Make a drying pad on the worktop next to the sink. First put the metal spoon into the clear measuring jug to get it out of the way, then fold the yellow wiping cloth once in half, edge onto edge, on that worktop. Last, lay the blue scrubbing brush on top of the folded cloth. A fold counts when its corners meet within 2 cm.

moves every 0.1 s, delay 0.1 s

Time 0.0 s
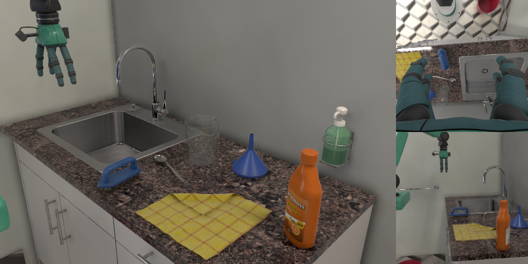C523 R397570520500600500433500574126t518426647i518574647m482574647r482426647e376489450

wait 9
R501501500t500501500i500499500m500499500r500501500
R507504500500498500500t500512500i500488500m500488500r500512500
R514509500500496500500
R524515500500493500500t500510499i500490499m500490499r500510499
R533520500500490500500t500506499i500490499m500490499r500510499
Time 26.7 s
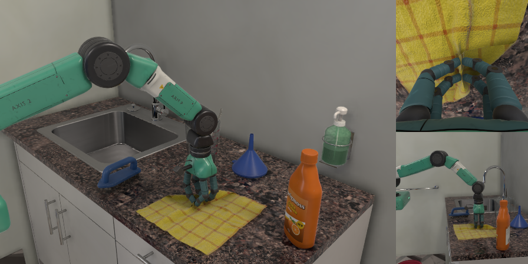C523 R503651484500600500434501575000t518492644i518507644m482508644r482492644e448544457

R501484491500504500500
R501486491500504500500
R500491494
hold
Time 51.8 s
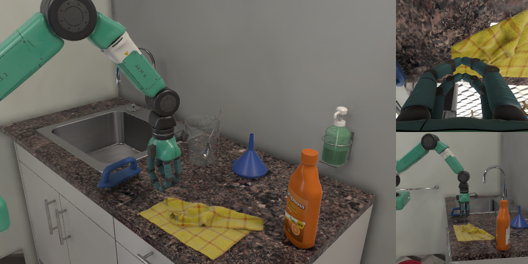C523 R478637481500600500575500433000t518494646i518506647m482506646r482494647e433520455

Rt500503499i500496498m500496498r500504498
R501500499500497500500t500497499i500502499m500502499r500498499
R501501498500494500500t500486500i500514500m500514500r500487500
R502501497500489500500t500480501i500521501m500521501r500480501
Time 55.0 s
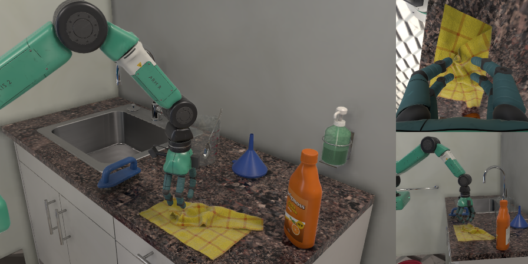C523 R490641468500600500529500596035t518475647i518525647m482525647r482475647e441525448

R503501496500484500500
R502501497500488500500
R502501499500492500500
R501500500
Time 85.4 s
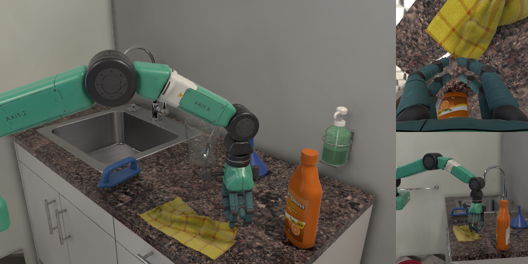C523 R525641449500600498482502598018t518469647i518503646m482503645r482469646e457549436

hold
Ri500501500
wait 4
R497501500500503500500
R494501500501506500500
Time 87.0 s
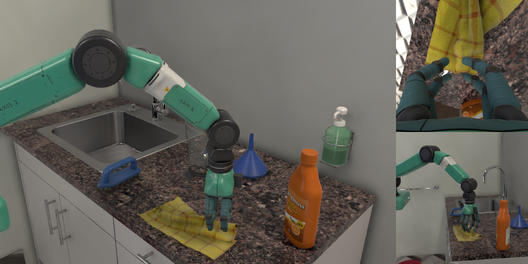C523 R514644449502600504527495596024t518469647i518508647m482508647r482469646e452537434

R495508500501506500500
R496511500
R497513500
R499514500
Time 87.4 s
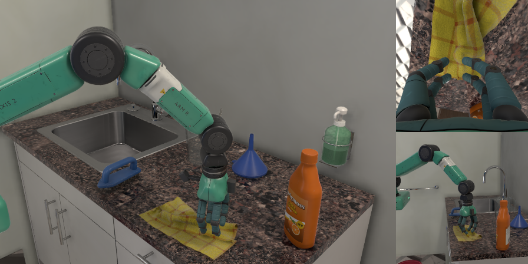C523 R512648449502600505534495594024t518469647i518508647m482508647r482469646e453538434

R500514500
R500512500
R500507500
hold
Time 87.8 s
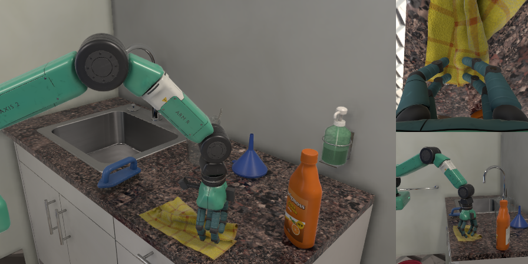C523 R512653449502600505534495594024t518469647i518508647m482508647r482469646e454541434

hold
hold
Rt500517499
hold
hold
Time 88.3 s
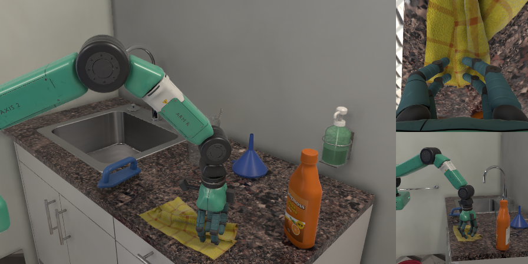C523 R512653449502600505534495594014t518478647i518508647m482508646r482469646e454541434

Rt500504500
hold
hold
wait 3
Rt500517494i500494496
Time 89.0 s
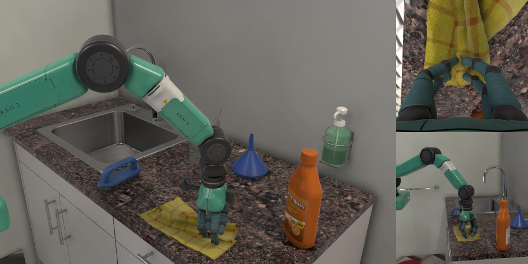C523 R512653449502600505534495594007t518485647i518508647m482508646r482469646e454541434

hold
hold
hold
hold
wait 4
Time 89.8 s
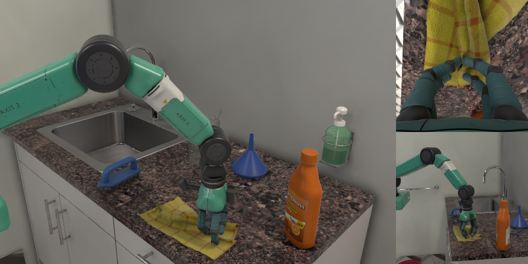C523 R512653449502600505534495594000t518494645i518510645m482508646r482469646e454541434

R500500500501499502500
R501500501502497503500
R501500500502495505500
R501499500503493506500
R502499500504492507500
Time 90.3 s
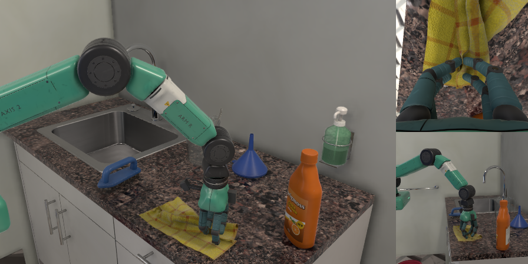C523 R512653449496600507529494595000t518494645i518510645m482508646r482469646e456544433

R502499501505492508500
R502500501505492508500
R501500501504493507500
R501500500503495505500
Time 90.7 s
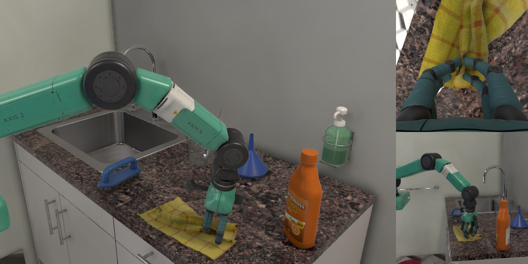C523 R512653449484598513519490598000t518494645i518510645m482508647r482469646e459552431

R501500500502497503500
hold
R500500500501499501500r500499501
hold
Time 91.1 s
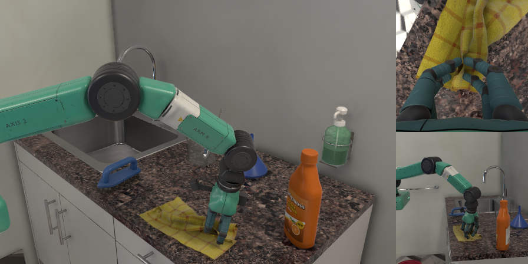C523 R512652449480597515515488598000t518494645i518510645m482508646r482469646e460554431

R500501500500500500500
Rr500499501
Rr500498501
hold
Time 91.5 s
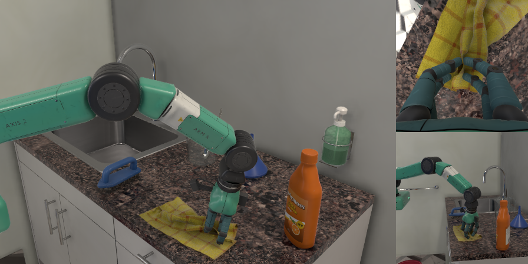C523 R512652449480597515515488598000t518494645i518510645m482508646r482469647e460554431

R500501501499500501500
R500500501497500502500r500498500
R500500501496500502500
R501499500496500501500r500499499
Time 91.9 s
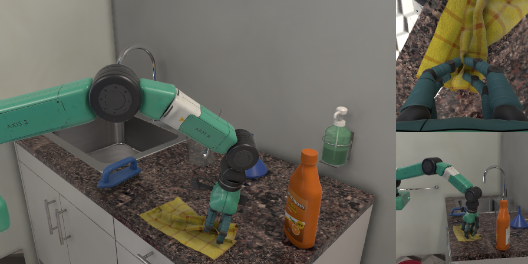C523 R512652450478597511515492598000t518494645i518510645m482508646r482468647e460556432

R500499500498500501500r500501499
hold
Rr500501500
hold
Rr500509500
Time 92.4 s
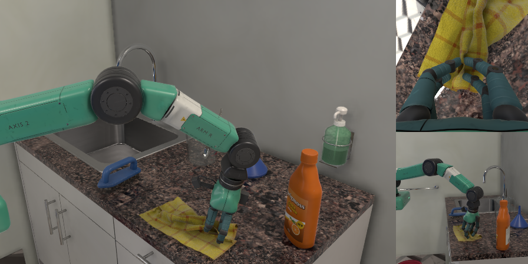C523 R512652450477597510515494599000t518494645i518510645m482508646r482469646e460557432

Rr500511501
Rr500511501
Rr500511500
hold
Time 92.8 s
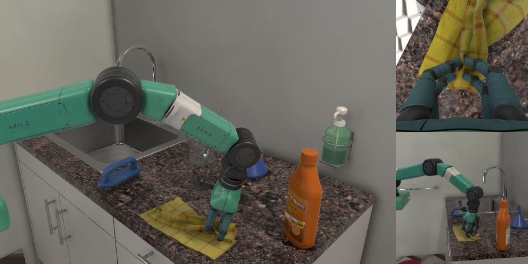C523 R512652450477597510515494599000t518494645i518510645m482508647r482481647e460556432

hold
hold
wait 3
Rm500495497r500517493
hold
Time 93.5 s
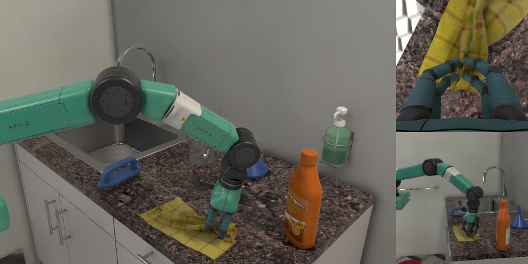C523 R512652450477597510515494599000t518494645i518510645m482508646r482486646e460556432

Rr500513493
hold
Rm500494497r500509495
hold
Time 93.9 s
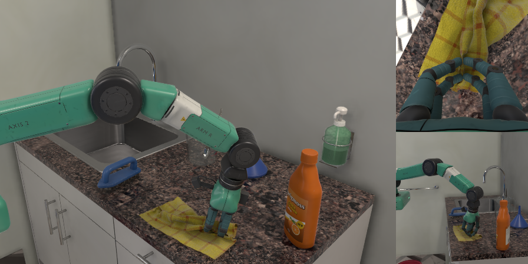C523 R512652450477597510515494599000t518494645i518510645m482509646r482495643e460556432

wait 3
R500497501498501498500
R499493501497503496500
R498489502496505494500
R498488501495507493500
R499489501495506493500
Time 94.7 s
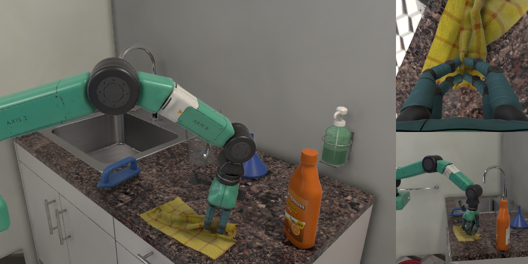C523 R512649450484598506520497598000t518494645i518510645m482509646r482495643e457548434

R499492501497504495500
hold
hold
hold
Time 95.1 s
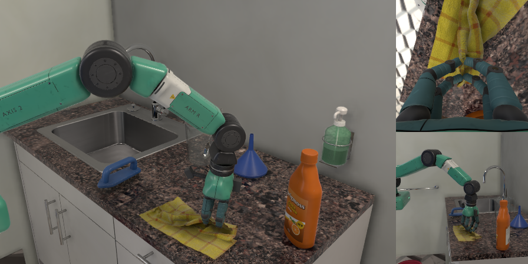C523 R512646450490599503525500597000t518494645i518510645m482509646r482495643e455544435

hold
R500495504499500498500
R500490509498500495500
R499486514498499493500
R498483516498499491500
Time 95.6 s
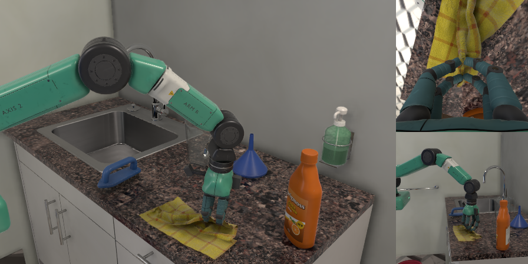C523 R512644453494600501525500597000t518494645i518510645m482509646r482495643e453539438

R498483518498499491500
R498485519498499491500
R499488520498495493500
R500490520499491496500
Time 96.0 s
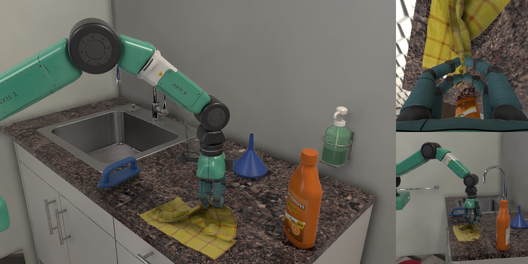C523 R511637460507600498523500597000t518494645i518510645m482509646r482495643e447531443

R500493521500488497500
R500494522500487497500
R500495522500487498500
R501496521500488498500
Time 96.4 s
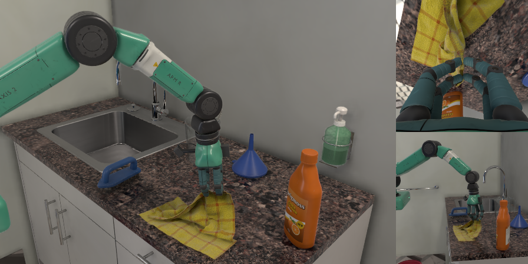C523 R512634469512599499506500600000t518494645i518510645m482509646r482495643e445530447

R501498516500490499500
R500499510500493499500
R500499505
hold
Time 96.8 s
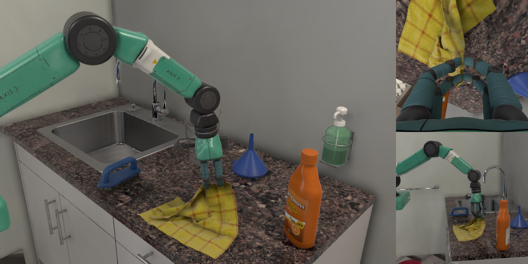C523 R512633475514599501493500600000t518494645i518510645m482509646r482495643e444531450

R500500500
hold
R500501500
R502506501500499502500
R505512502500499504500
